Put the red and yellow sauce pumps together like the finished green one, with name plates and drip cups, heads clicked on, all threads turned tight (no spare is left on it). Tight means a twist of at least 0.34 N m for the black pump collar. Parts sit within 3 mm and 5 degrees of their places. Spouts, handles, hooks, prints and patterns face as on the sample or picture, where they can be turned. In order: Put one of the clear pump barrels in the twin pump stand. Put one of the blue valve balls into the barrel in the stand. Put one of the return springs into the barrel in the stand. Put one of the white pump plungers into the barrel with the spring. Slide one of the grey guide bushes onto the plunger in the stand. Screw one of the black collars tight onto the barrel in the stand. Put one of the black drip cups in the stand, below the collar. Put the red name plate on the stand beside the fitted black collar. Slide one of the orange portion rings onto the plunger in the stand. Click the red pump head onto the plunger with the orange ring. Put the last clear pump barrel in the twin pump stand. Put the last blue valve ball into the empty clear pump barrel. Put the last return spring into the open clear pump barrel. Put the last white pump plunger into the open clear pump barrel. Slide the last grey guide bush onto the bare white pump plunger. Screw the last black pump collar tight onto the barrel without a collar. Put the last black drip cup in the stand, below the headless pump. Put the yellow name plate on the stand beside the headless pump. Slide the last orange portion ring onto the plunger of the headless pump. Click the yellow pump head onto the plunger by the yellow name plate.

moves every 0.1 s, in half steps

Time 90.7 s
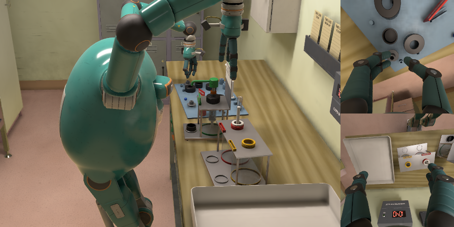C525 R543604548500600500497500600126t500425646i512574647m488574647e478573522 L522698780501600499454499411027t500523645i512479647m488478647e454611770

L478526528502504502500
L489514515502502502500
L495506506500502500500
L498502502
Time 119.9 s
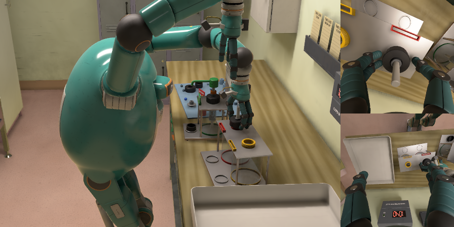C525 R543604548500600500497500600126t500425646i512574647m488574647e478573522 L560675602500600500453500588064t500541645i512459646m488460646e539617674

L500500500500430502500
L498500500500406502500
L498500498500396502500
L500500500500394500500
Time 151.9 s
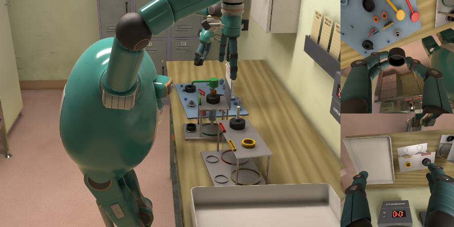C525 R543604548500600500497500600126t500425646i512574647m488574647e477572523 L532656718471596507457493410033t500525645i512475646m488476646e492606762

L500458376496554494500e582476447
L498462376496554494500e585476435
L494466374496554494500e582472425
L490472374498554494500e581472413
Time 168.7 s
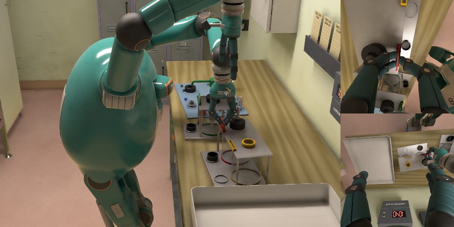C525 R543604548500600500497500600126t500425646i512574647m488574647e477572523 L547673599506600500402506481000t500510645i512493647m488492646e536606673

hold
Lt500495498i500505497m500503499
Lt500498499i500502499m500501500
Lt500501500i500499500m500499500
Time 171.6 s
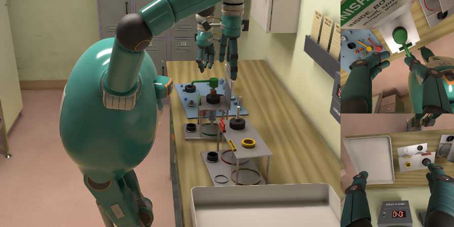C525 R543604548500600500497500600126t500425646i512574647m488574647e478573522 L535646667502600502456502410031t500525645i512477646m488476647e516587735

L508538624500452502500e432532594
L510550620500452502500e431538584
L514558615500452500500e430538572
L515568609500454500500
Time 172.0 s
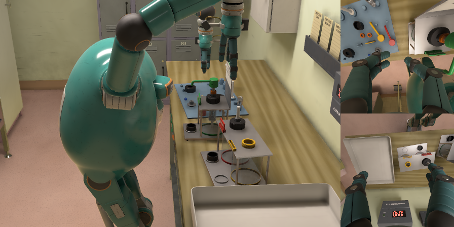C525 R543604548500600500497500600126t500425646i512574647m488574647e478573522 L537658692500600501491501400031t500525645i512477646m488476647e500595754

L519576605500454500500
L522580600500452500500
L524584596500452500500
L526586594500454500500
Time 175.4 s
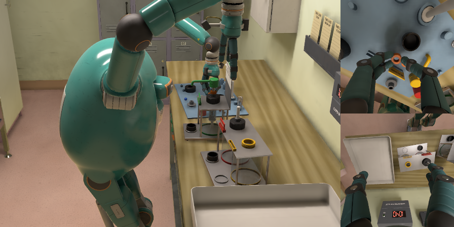C525 R543604548500600500497500600126t500425646i512574647m488574647e478573522 L548704736500600500566500425015t500516645i512484647m488485647e487612766

L482396449500508500500
L476396434500508500500e491468493
Re500498500 L475400422500508500500e503466490
L475402414500508502500
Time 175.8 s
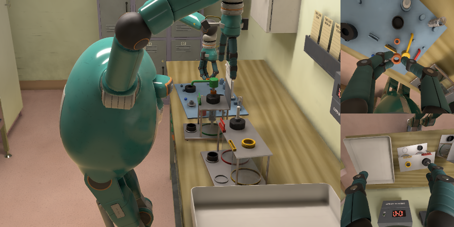C525 R543604548501600500497500600126t500425646i512574647m488574647e477572523 L543678722502600500561499421015t500516645i512484647m488485647e483605765

L474414408500508504500
L480412403500508500500
L481424397500508500500
L485432391498508502500e564458453
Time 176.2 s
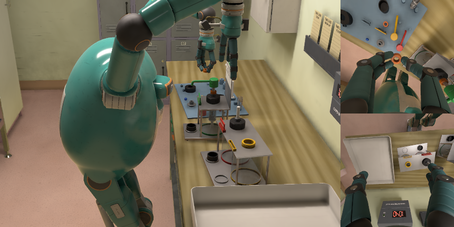C525 R543604548500600500497500600126t500425646i512574647m488574647e478573522 L539662704501600501557500418015t500516645i512484647m488485647e493599759

L492440384498508502500e571452436
L498450380500508502500
L502458375500508500500
L506464375498506500500
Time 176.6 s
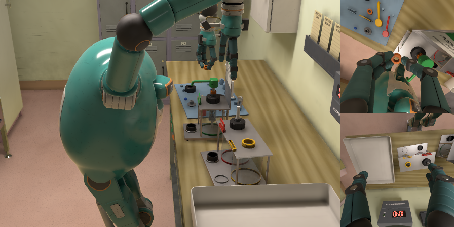C525 R543604548500600500497500600126t500425646i512574647m488574647e478573522 L538648675500600501551501414015t500516645i512484647m488485647e509589743

L512466375498508500500e564466396
L518470374498508500500e557470387
L523476372498508500500e551478383
L528486373498508500500e546492380
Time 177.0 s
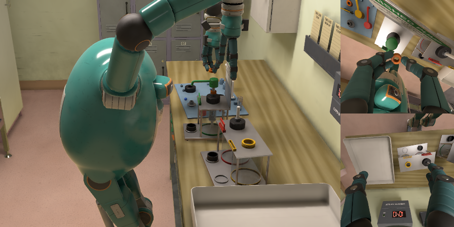C525 R543605548500600500497500600126t500425646i512574647m488574647e478573522 L541642647500600501546501411015t500516645i512484647m488485647e522583719

L536494375498508500500e538500378
L542508378498508500500
L548526382500508500500
L551534389500508498500
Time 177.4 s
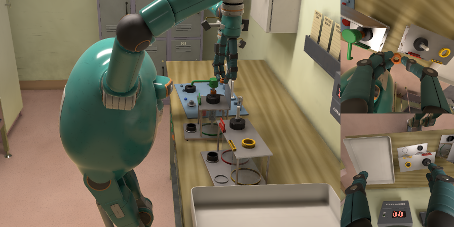C525 R543605548500600500497500600126t500425646i512574647m488574647e478573522 L549642623499600501542501409015t500516645i512484647m488485647e530586691

L548542404498506498500
L544542420498506498500
L532536447
L520528470500502498500
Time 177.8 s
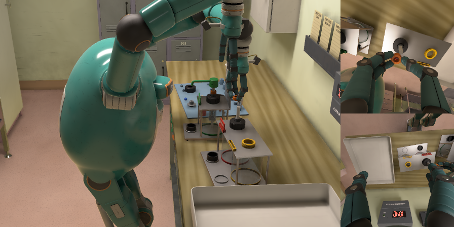C525 R543604548500600500497500600126t500425646i512574647m488574647e478573522 L559651603500600501537501407015t500516645i512484647m488485647e532594672

L511516487
L506508496
hold
L502502500
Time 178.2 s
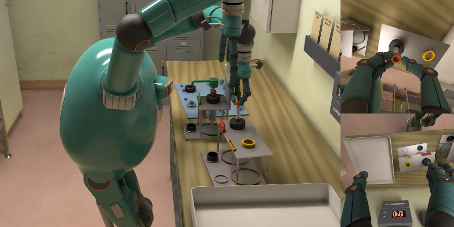C525 R543604548500600500497500600126t500425646i512574647m488574647e478573522 L561654601500600501537501407015t500516645i512484647m488485647e532596669

hold
L500500500
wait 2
L500508502
L500518504
L502520502
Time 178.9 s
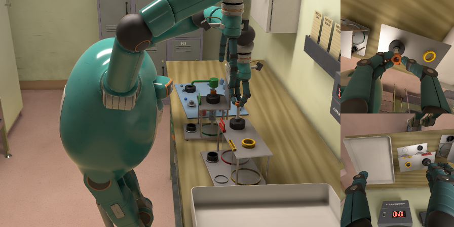C525 R543604548500600500497500600126t500425646i512574647m488574647e478573522 L561656601500600501537501407015t500516645i512484647m488485647e532597670

L502516500
hold
hold
hold
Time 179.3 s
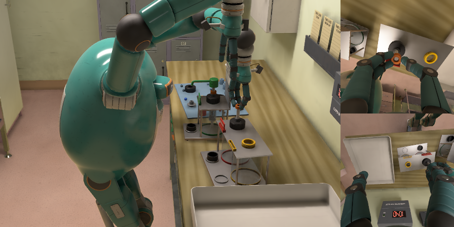C525 R543604548500600500497500600126t500425646i512574647m488574647e478573522 L561658601500600501537501407015t500516645i512484647m488485647e533598670

L500516500
L500530500
L500536500
L500532500
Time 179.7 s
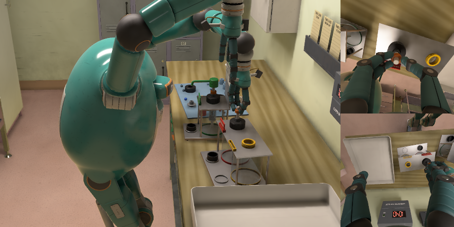C525 R543604548500600500497500600126t500425646i512574647m488574647e478573522 L561663601500600501537501407015t500516645i512484647m488485647e534600670

L500526500
L500520498
hold
L500504500
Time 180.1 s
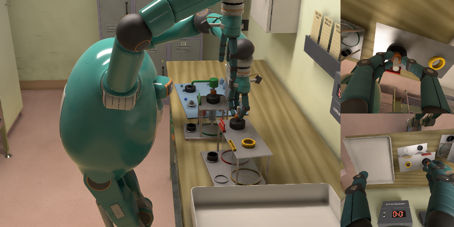C525 R543604548500600500497500600126t500425646i512574647m488574647e478573522 L561667601500600501537501407015t500516645i512484647m488485647e535602670

hold
hold
Lt500496499m500503499
Lt500499500i500501500m500501500
Lt500501500i500499500m500499500
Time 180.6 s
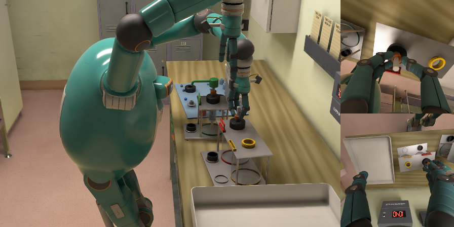C525 R543604548500600500497500600126t500425646i512574647m488574647e478573522 L561667601500600501537501407016t500517646i512484647m488485647e535602670

Lt500502500i500498500m500498500
Lt500503500i500496500m500497500
Lt500504500i500495500m500495500
Lt500505500i500494500m500494500
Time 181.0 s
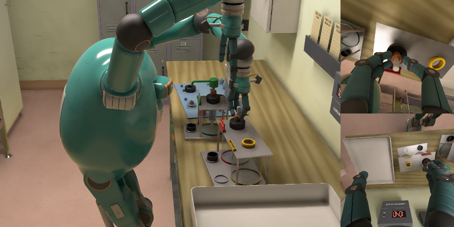C525 R543604548500600500497500600126t500425646i512574647m488574647e478573522 L561667601500600501537501407021t500520646i512481647m488482647e535602670

Li500496500
Li500498500
hold
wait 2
L500480500
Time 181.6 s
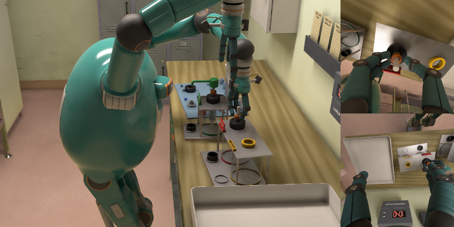C525 R543604548500600500497500600126t500425646i512574647m488574647e478573522 L561667601500600501537501407029t500524646i512477647m488477647e535602670

L500458500
L498434502
L495420508500502500500t500504500i500497500m500497500
L484406527t500508500i500493500m500493500e482446528
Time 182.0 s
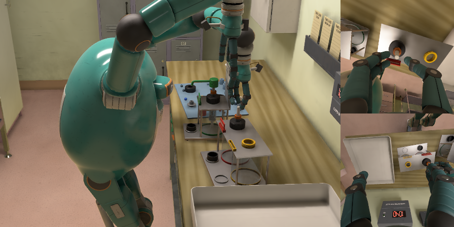C525 R543604548500600500497500600126t500425646i512574647m488574647e478573522 L560654602501600501536500407030t500524646i512477647m488477647e532596671

L472402546t500507500e480438550
L463404565500502500500e480440570
L460414578e480448578
L462432593500502502500
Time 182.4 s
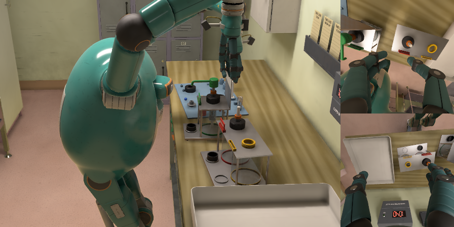C525 R543604548500600500497500600126t500425646i512574647m488574647e478573522 L554636612501600500535500406043t500531646i512471647m488471647e528583685

L463454605500502502500
L469484615
L476510618500502500500
L482530620e474514619
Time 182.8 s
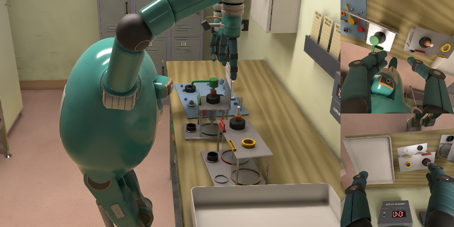C525 R543604548500600500497500600126t500425646i512574647m488574647e478573522 L546629639501600500534499406044t500531646i512470647m488470647e524581710

L484540618500502502500
L483552614502502502500
L485562608
L484570602500502500500
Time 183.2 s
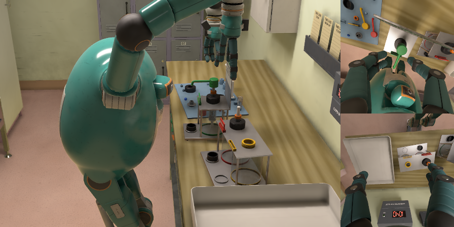C525 R543604548500600500497500600126t500425646i512574647m488574647e478573522 L542640664501600500533500406044t500531646i512470647m488470647e516587734

L484576596e453540582
L483584588e448538577
L483592582502502500500
L484600572
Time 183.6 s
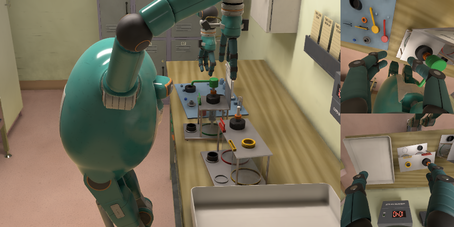C525 R543604548500600500497500600126t500425646i512574647m488574647e478573522 L538658683501600499531499405044t500531646i512470647m488470647e505597751

L487608559500502502500
L490612547
L493612537500502500500e490538521
L494602523
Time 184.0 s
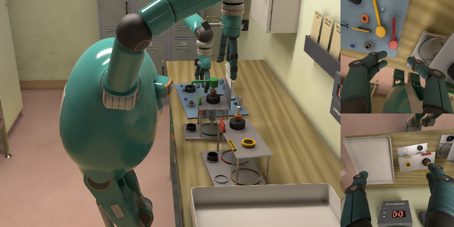C525 R543604548500600500497500600126t500425646i512574647m488574647e478573522 L535683694500600499530500405044t500531646i512470647m488470647e501607758

L497584510
L498562504
L500538502
L500520500
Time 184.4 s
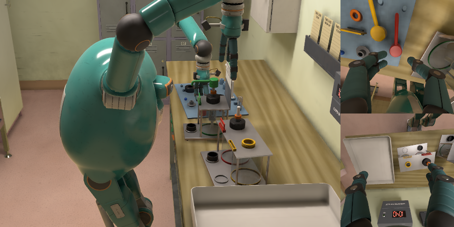C525 R543604548500600500497500600126t500425646i512574647m488574647e478573522 L535697696500600500530500404044t500531646i512470647m488470647e503613759

L500510500
hold
hold
hold
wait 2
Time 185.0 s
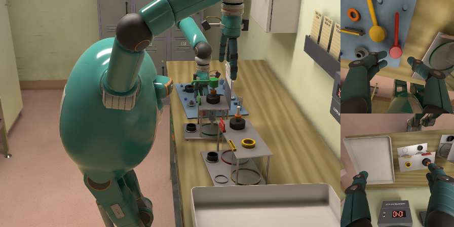C525 R543604548500600500497500600126t500425646i512574647m488574647e478573522 L535698696500600500530500405044t500531646i512470647m488470647e503613759

L504514504
L508530505
L506542503
L502544502t500495500i500505500m500505500
